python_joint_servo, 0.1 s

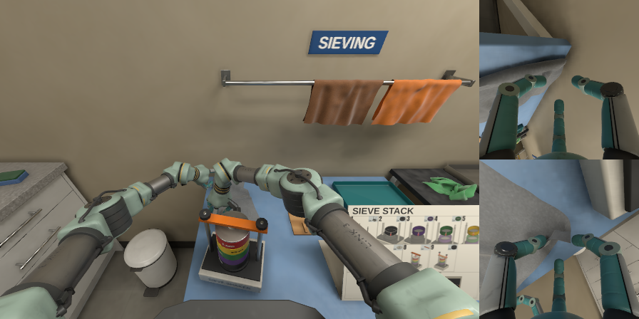R joints 80 -7 -108 46 -98 74 102, 571 98 843, -3 20 -98, -31 93 20, 47, tips 0 -31 146, 28 16 146, -27 16 146. L joints 67 22 -79 49 -116 33 65, 779 145 874, 67 -35 -66, 61 77 21, 47, tips 0 31 147, 27 -16 147, -27 -16 146. Torso joints 414. Base. Head 0 36. Camera 116 2 1465, 81 0 -59, 0 -100 0
right.servo_j([1.393, -0.118, -1.881, 0.807, -1.705, 1.290, 1.773])
right.gripper.move(0.047)
right.move_thumb(0.000, -0.031, 0.146)
right.move_index(0.028, 0.016, 0.146)
right.move_middle(-0.027, 0.016, 0.146)
left.servo_j([1.162, 0.377, -1.381, 0.856, -2.031, 0.575, 1.137])
left.gripper.move(0.047)
left.move_thumb(0.000, 0.031, 0.147)
left.move_index(0.027, -0.016, 0.147)
left.move_middle(-0.027, -0.016, 0.146)
torso.move(0.414)
base.move(0.000, 0.000, 0.000)
head.move(0.001, 0.627)

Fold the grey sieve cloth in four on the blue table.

right.servo_j([1.419, -0.109, -1.878, 0.839, -1.702, 1.304, 1.789])
right.move_middle(-0.027, 0.015, 0.146)
left.servo_j([1.192, 0.434, -1.429, 0.976, -2.102, 0.596, 1.266])
left.move_index(0.027, -0.016, 0.146)
torso.move(0.417)
head.move(0.001, 0.625)
